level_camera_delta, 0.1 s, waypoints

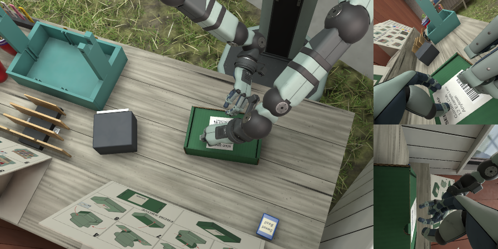R 17 1006 439, -63 57 -54, 22 -53 -82, 28, tips 13 19 104, 20 59 105, 5 60 105, -8 34 55. L -16 1024 359, 1 100 9, 100 0 -4, 33, tips 13 -19 105, 20 -61 105, 5 -69 108, -8 -34 55. Base. Camera 1111, -10 93 36, 99 10 0

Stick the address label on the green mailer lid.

R490488511500501476501t500500500i500500500m500500500r500500500 L500509490501493499498t500500500i500500500m501507498r500500500 B500499500
